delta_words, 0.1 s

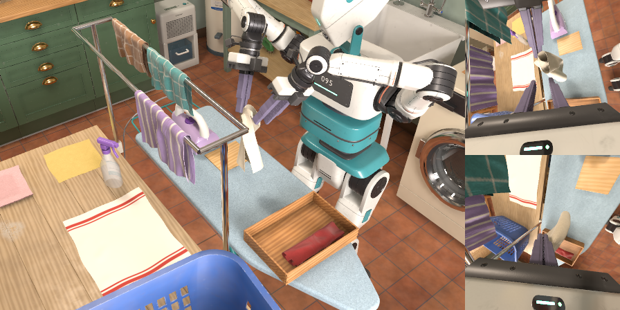R 22 872 1225, -15 86 -49, 74 43 52, 2. L 84 858 1152, -53 84 13, 75 39 54, 34. Base. Camera 2102, 0 66 76, 100 1 0

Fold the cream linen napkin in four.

R right 0 ccw 1 open 1 L right 12 up 15 near 9 tipaway 4 cw 1 B500500500
